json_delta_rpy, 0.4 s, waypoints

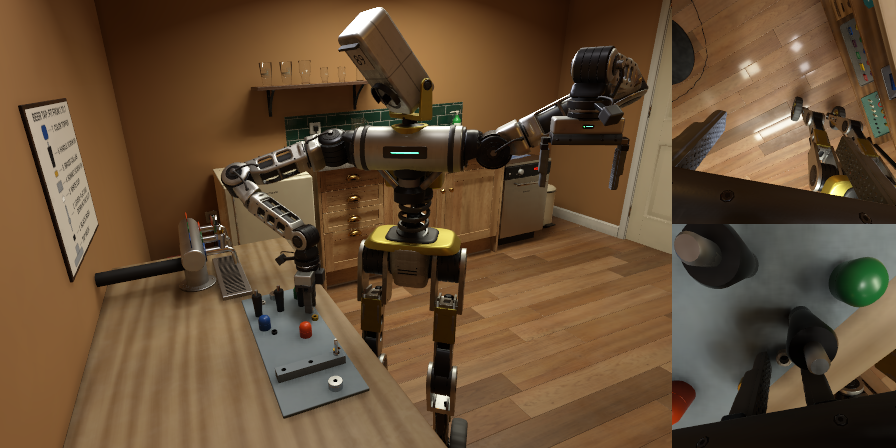R 272 -236 23, 0 0 -100, -99 -13 0, 28. L 330 374 423, 0 0 -100, 0 -100 0, 110. Base. Camera 1220 206 641, -88 -33 -34, -33 94 -5

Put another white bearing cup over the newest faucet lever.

{"right": {"rotation": {"roll": 0.3, "pitch": -0.3, "yaw": 0.7}, "grip": 0.10}, "left": {"position": {"x": 0.4, "y": 0.0, "z": -0.1}}}
